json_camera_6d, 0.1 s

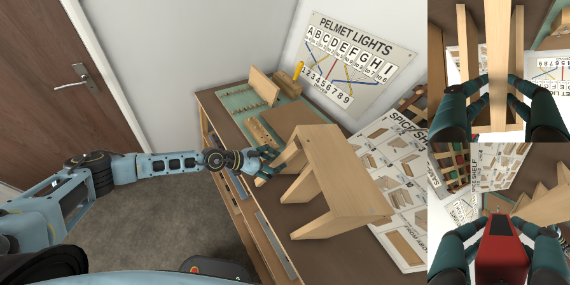R 438 -25 257, 8 -1 100, -72 69 6, 34, tips 19 -23 130, 19 26 130, -19 24 130, -19 -25 131. L 209 67 569, 96 9 27, -9 -80 59, 22, tips 19 18 130, 19 -20 131, -19 -20 131, -19 19 130. Base. Head 8 52. Camera 656, 0 -62 -79
{"right": {"position": [0.438, -0.025, 0.257], "rotation": [0.691, 0.721, -0.048, -0.719, 0.693, 0.064], "gripper": 0.034, "thumb": [0.019, -0.023, 0.130], "index": [0.019, 0.026, 0.130], "middle": [-0.019, 0.024, 0.130], "ring": [-0.019, -0.025, 0.131]}, "left": {"position": [0.209, 0.067, 0.569], "rotation": [-0.265, 0.590, 0.763, -0.090, -0.803, 0.590], "gripper": 0.022, "thumb": [0.019, 0.018, 0.130], "index": [0.019, -0.020, 0.131], "middle": [-0.019, -0.020, 0.131], "ring": [-0.019, 0.019, 0.130]}, "base": [0.000, 0.000, 0.000], "head": [0.139, 0.906]}

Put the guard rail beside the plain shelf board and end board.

{"right": {"position": [0.438, -0.025, 0.256], "rotation": [0.691, 0.721, -0.048, -0.718, 0.693, 0.065], "gripper": 0.019, "thumb": [0.018, 0.013, 0.112], "index": [0.022, -0.027, 0.083], "middle": [-0.016, -0.028, 0.085], "ring": [-0.016, 0.030, 0.085]}, "left": {"position": [0.222, 0.068, 0.572], "rotation": [-0.263, 0.588, 0.765, -0.086, -0.804, 0.588], "gripper": 0.007, "thumb": [0.018, -0.017, 0.110], "index": [0.019, 0.031, 0.080], "middle": [-0.020, 0.033, 0.081], "ring": [-0.020, -0.031, 0.085]}, "base": [0.000, 0.000, 0.000], "head": [0.138, 0.906]}
